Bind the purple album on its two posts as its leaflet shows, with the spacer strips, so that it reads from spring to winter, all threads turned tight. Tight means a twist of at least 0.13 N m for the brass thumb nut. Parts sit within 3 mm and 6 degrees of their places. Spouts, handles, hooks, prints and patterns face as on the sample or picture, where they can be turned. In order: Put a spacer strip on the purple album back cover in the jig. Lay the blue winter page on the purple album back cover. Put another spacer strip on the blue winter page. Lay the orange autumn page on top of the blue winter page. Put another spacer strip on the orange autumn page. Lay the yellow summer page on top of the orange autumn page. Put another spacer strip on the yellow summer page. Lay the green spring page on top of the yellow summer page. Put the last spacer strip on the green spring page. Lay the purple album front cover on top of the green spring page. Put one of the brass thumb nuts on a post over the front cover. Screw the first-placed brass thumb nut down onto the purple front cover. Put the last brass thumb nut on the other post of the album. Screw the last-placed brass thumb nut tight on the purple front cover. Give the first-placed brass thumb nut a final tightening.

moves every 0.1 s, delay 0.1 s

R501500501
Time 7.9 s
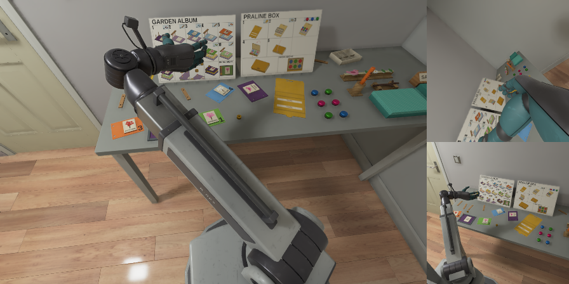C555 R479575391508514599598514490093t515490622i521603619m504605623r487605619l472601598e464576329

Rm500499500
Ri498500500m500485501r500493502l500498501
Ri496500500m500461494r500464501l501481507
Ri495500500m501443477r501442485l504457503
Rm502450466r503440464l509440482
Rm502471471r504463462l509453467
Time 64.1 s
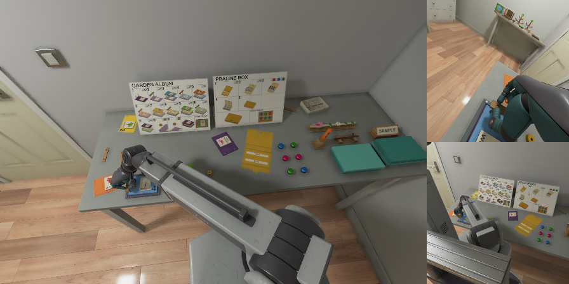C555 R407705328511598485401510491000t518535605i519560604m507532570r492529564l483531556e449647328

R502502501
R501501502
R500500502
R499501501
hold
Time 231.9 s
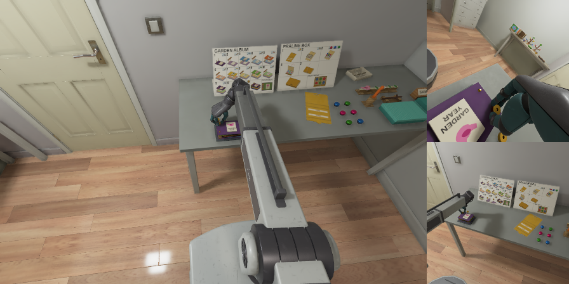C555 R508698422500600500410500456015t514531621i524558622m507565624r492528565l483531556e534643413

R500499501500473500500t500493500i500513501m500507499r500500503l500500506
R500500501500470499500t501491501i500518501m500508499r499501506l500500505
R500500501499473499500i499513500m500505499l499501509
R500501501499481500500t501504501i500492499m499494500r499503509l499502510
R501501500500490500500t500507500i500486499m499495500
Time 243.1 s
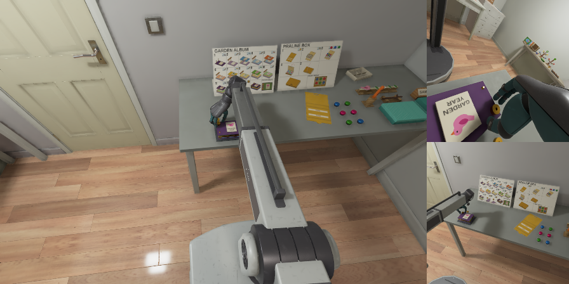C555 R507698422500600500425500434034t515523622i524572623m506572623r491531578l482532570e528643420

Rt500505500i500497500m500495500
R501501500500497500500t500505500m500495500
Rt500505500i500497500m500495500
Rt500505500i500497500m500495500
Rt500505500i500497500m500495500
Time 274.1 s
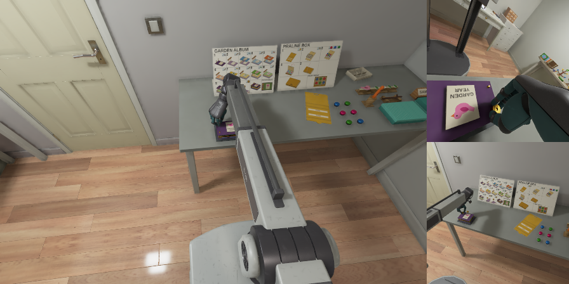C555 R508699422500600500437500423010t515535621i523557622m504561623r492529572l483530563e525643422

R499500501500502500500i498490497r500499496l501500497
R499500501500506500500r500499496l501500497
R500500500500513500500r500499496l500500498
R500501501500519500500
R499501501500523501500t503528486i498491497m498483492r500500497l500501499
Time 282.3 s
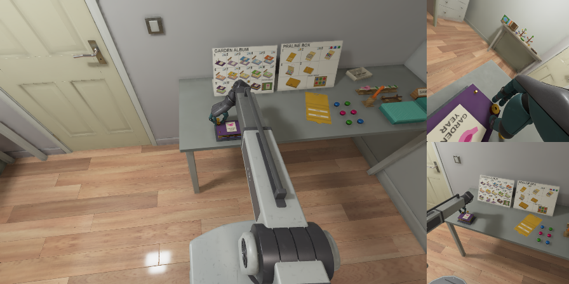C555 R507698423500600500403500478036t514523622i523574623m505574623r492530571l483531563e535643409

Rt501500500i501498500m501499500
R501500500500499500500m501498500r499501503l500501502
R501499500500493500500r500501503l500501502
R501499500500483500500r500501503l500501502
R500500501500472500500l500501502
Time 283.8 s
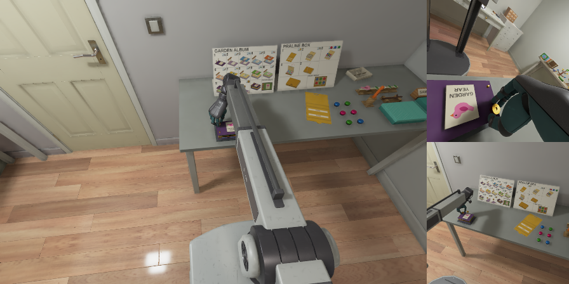C555 R507699422500600500436500423019t515529622i524562623m506564623r492531578l481532570e525643423

Rt500504500m500499500
Rt499500500i499503500m500498499
Rt501511496i499497499m500493497r500499498l501500499
Rt502522491i498491497m499487494r500499496l502499496
Rt503524490i498489497m499486494
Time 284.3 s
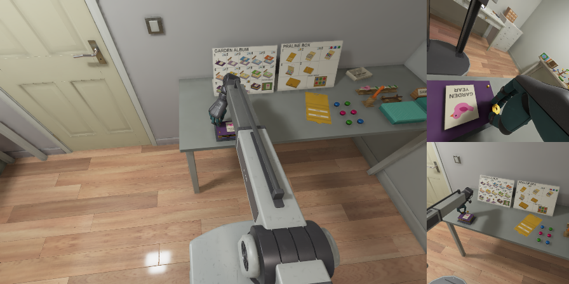C555 R507699422500600500436500423013t515533621i524560622m506562623r492531577l482532569e525643423

Rm499486494r500499496l502499496
R500500500r500499496l501499496
Rt501518493i499493498m499488495r500499496l501499496
Rr500499496l501499496
R500500500500501500500r500499496l501500496
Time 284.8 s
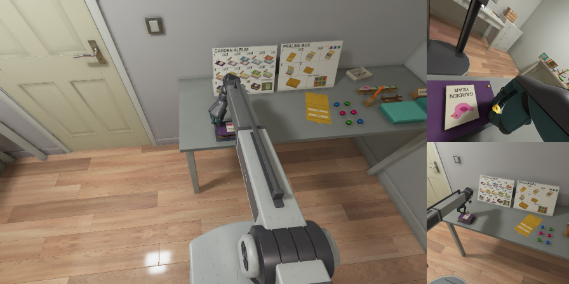C555 R507699422500600500436500423012t516533621i524559622m505561623r492529571l483530562e525643423

R500500500500504500500r500499496
R500500500500509500500t501520492m500488495r500499496l500500498
R500500501500516501500t501518492r500500496l500500498
R500500501500522501500r500500496
R500500501500524500500t502519492l500501499
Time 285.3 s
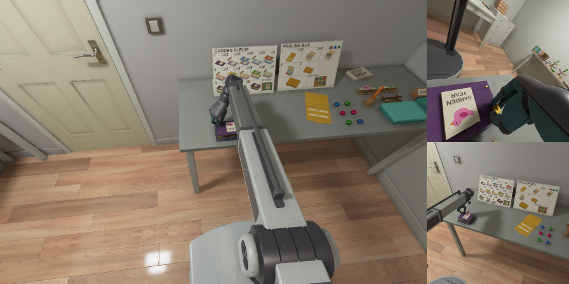C555 R507699422500600500422500438011t514534621i524558622m506562623r492528566l483530557e529643419

R500500501500524500500t503522491i498492498m500485494r500500497
R499501502501522500500t504524489i498491497m500483492
R499500502501521500500t506525488i498491497m499482491r500501498
R500500502500520500500t507526488
R500501502500520501500
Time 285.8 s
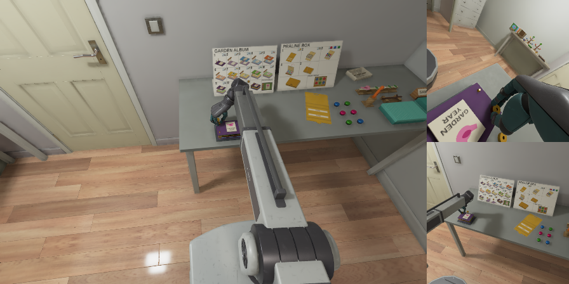C555 R507699422500600499404500471011t511534621i523556621m507563624r492529564l483531556e534643410

R500501503501520500500
R500500503501515500500t511526488i498494498m498480490
R500500502501508500500
hold
Rt512525488i498492498
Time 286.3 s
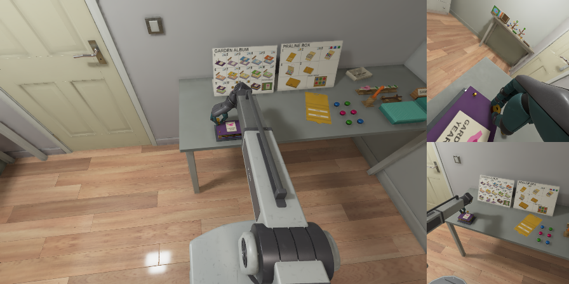C555 R507699422500600500400500492010t510534621i523557621m505562623r492529564l483531556e536643405

Rm500483492
R500500502500499500500t506512496i499496499m500492497
R500500502500497500500t499500500i500500499m500501500r500500499
R500500502500495500500t500499500i500501500r500499500
R501499502500494500500i500502500r499500500
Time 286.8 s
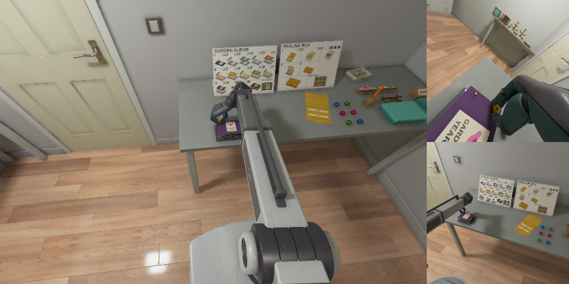C555 R507699422500600500401500488013t509533621i524557622m505563623r492529564l483531556e536643406

R501499502500493500500t501500500i500502500m500501500r500501500
R500499501500493500500t501499500i500502500r500501500
R500500501500494500500t501494500i499505500m500505500r500500501l500500501
Rt503490500i500512500m500508499r499501504l500500506
R501500501t504492501i500515500m501507500r499501506l500499508
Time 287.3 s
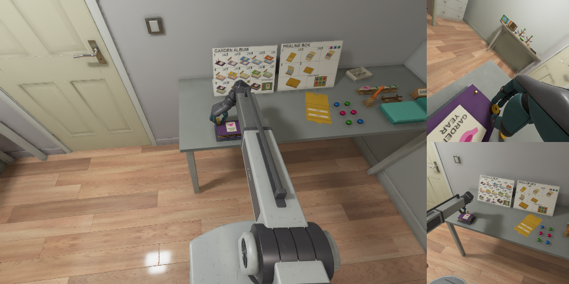C555 R507698423500600500403500478029t511525621i524568622m505570623r492530568l483531560e535643409

R501499500500499500500t504496501i500509501m501504500r499501505l500500506
Ri500502501r500501503l500500506
Ri500497500r500501503
Rr500501503l500500504
R500500500500494500500r500501503l500501502
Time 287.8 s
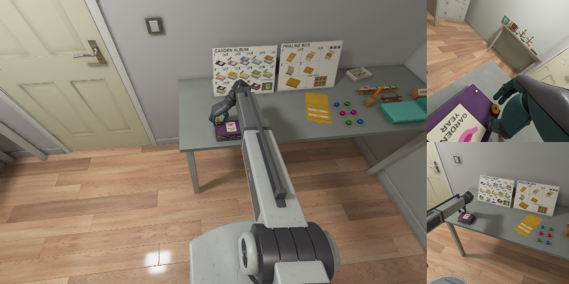C555 R507698422500600500403500477034t514523622i524572623m506572623r492531574l482530567e535643409

R500500500500484500500l500501502
R500500501500472499500r500500502l500501502
R501501501500463499500l500501502
R501501501499464500500l500501502
R501501501499471500500i500502501m500499500r500500501
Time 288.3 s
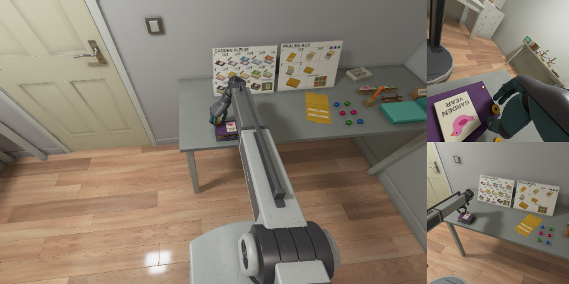C555 R507699422500600500425500434034t514523622i524572623m506572623r492532577l482532570e529643420

R501500500499482500500t501504500i500499501m500495500
R500500500500492500500t501505500i500496500m500494500
Rt500505500i500492500m500494500
Rt500504500i500492500m500494500
Rt500504500i500493499m500494500
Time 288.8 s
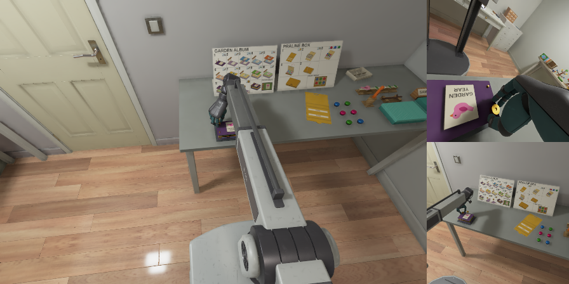C555 R507699422500600500436500423022t515528622i524565623m506565623r492532578l482532570e525643422

Rt500504500i500493499m500494500
Rt500504500m500494500
R501501500t500499500m500499499
Rt501508498i499500500m500495498r500499499
Rt502519493i498495499m499490495r500499496l501500497
Rt504529487i498489497m499484493l502499496
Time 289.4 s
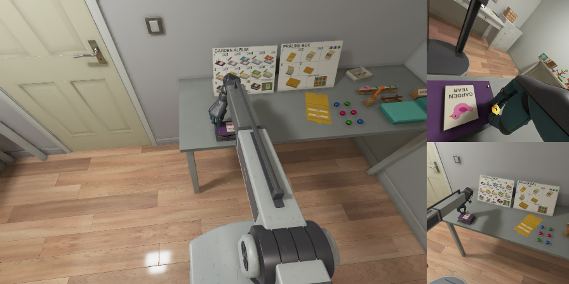C555 R507699422500600500436500423013t515532622i523560622m506561623r492531576l482532568e526643422

Rt504528487i498487496m499483492r500499496
Rt503525489i498489497m500484493r500499496l502500496
Rt501520492i499493498m500486494r500499496l501500496
Rr500499496l501499496
Rt500522491r500499496l501499496
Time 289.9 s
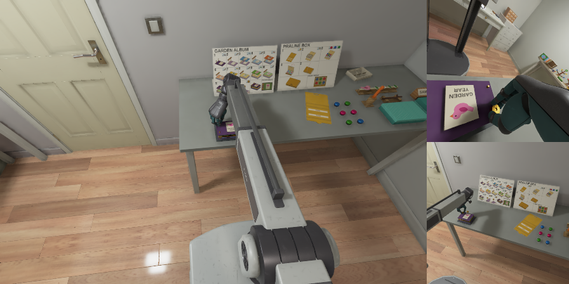C555 R507699422500600500436500423011t516533622i524558622m506560623r492530571l483531563e526643422

R501500501500501499500t501525489i498491497m499484493r500499496l501500496
R500500501500503499500t501528487i498490497m499483492r500499496
R500501500500509500500t501525489i498491497r500499496l500500498
R501501500500516501500t500521492i498493498m499486494r500500496l500500498
R501501501500522500500t501522491m498485493
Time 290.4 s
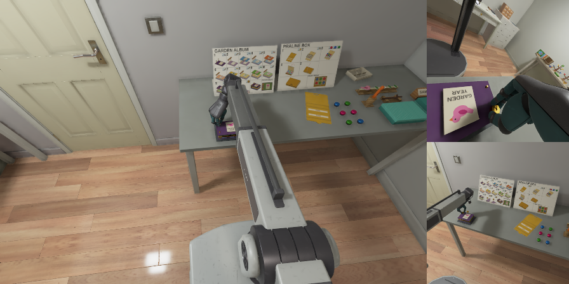C555 R507699422500600500427500431011t515533622i524557622m507561623r492528566l483531557e528643420

R500501501500524500500t502525489i498493498m498483492r500500497
R500501502500524500500t504528487i498491497m498481491r499501497
R500501502500522500500t506529486
R500501502500516500500m497480490
Rr500500499
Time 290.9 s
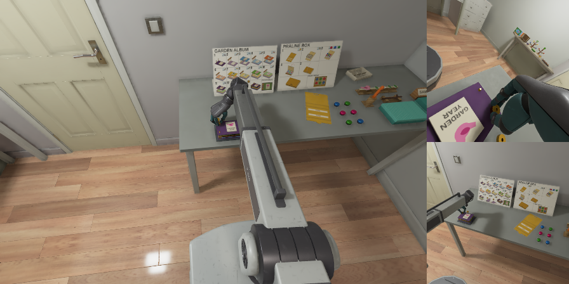C555 R507699422500600499407500463011t511533621i524556621m509562624r492529564l483531556e533643413

hold
Rt510529486m497478489
hold
R500501502501505500500t511535481i497489496m497475486
R501501502501513500500t511537479i497487495m495473485
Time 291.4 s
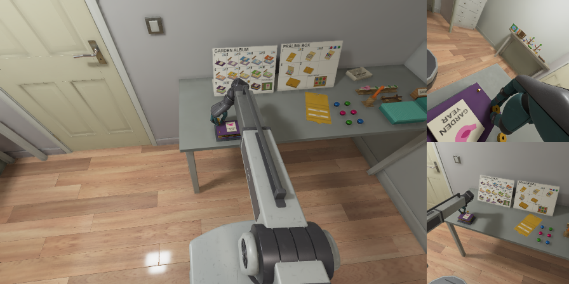C555 R507699422500600500406500466011t512533621i524556621m509562624r492529564l483531556e534643412

R501501502500518500500
R500501502500520500500
R500500502500515500500m500475486
R500500502501508500500
Rt514536479m500474485
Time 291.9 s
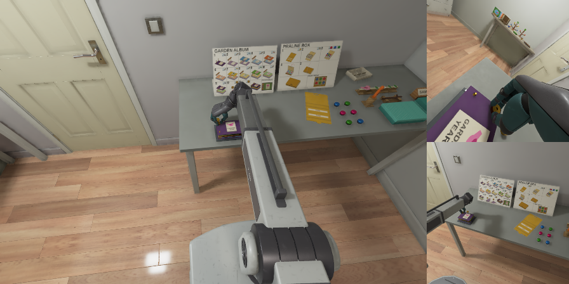C555 R507699422500600499400500491009t510535621i524555621m505561624r492529564l483531556e536643405

hold
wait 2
R500500502500498499500t512528487i497491497m500479490
R500500502500496499500t505510497i499497499m500493497
R500499502500494500500t500499500i500501500m501500500r500500501
R500499502500494500500m501501500r500500501
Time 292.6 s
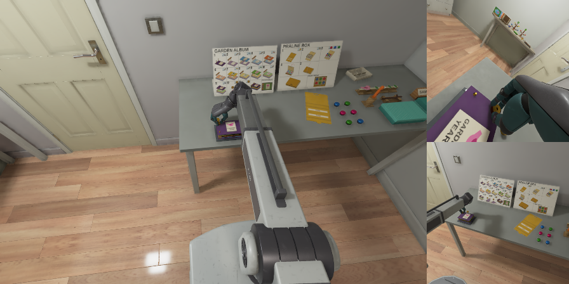C555 R507699423500600500401500486011t510533621i524557621m505562624r492529564l483531556e536643406

R500499501500493500500m500501500r500500499
R500499501500493500500t500500499i499500500r500500499
R500500501500495500500t500498499i500502500m500503499
R500500501t502494500i500507501m501505499r500500503l500500502
R500500501500499500500t504492501i500512501m501507499r499501506l499500508
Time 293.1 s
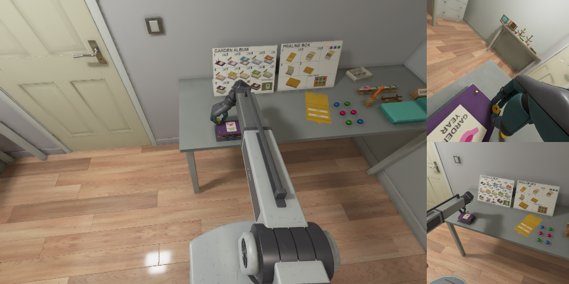C555 R507699422500600500402500478016t510531621i525560622m505565624r492529565l483531557e535643409

Rt504492501i499514500m501507499l499500506
Ri499508500l500501509
Rt501498500i500502500m501502500r500501503
R501499500500498500500r500501503l500501506
R501499500500489500500i500499500r500501503l500502505
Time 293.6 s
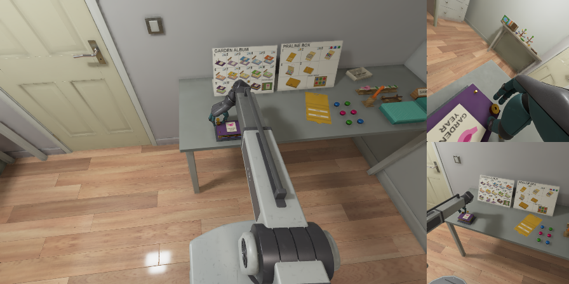C555 R507698423500600500403500477035t514523621i524573623m506573623r492530573l482531566e535643409

R501500500500479500500r500501503l500501502
R500501501500468500500t501500501l500501502
R501500501500462500500r500500502
R501500501499466500500
R500501500499475499500t500502500m500498500
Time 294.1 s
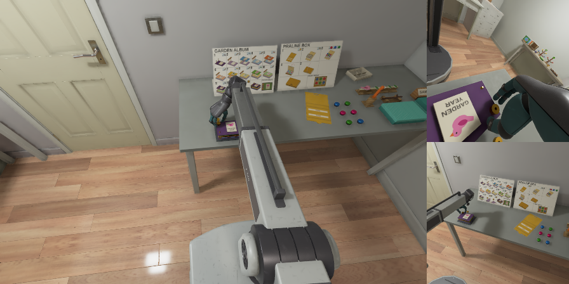C555 R507698423500600500428500431035t515523622i524572623m507573623r492531578l481532570e528643421

R500501500499486499500t500505500i500497501m500494500
Rt500506500
Rt500505500i500495500m500494500
Rt500505500i500493500m500494500
Rt500505500i500491499m500494500
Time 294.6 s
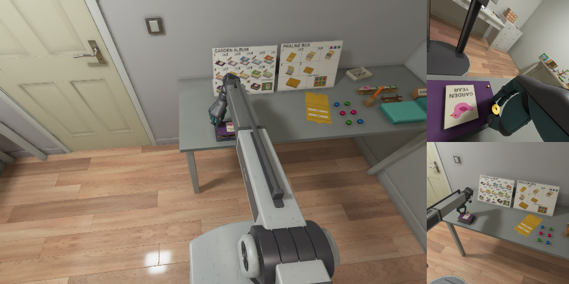C555 R507699422500600499437500423024t515528622i524568623m507565623r492531578l481532570e525643423

Rt500505500i500493499m500494500
Rt500506500i500495499m500499500
Rt500501499i500495499
Rt500507498i499497500m499494498l501500500
Rt502518493i498493498m499488495r500499496l501500498
Rt503523490i498491497m499486494l502499496
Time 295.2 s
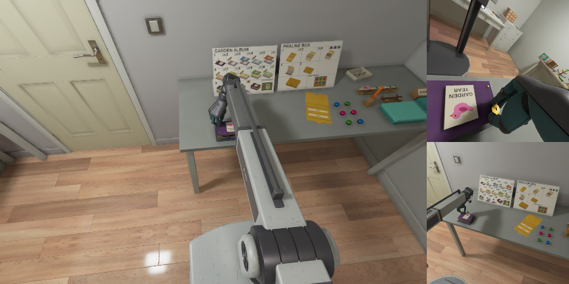C555 R507699422501600499436500423013t515532622i523559622m506561623r492531576l482532569e525643423

Rr500499496
Rt502521491i498491497r500499496l502499496
Rr500499496l501499496
Rr500499496l501499496
Rr500499496l501500496
